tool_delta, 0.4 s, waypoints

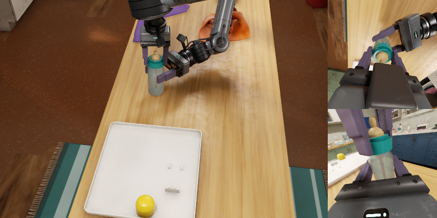R -29 862 1056, -79 0 -61, -61 0 79, 58. L -24 806 1060, 0 100 0, 100 0 2, 56. Camera 947, 0 70 71, 100 0 0

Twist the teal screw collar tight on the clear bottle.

R500500500500500500494 L500500500500500521495
